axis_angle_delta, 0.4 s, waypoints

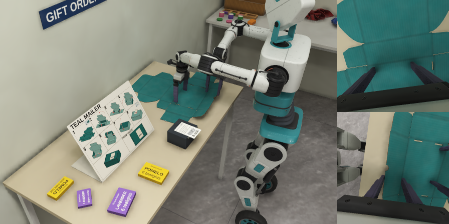R 385 -26 46, 5 -1 -100, 100 -2 5, 61. L 565 38 15, 1 0 -100, -3 -100 0, 128. Base. Camera -17 1540 1135, 32 -72 -62, -91 -41 0

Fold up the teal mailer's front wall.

right position: -3.5 -2.1 -2.6; rotation: 0.00 -1.00 -0.07 8.9; gripper: 1.6
left position: -0.4 0.0 -1.9; rotation: 0.05 0.85 -0.53 0.8; gripper: 12.8
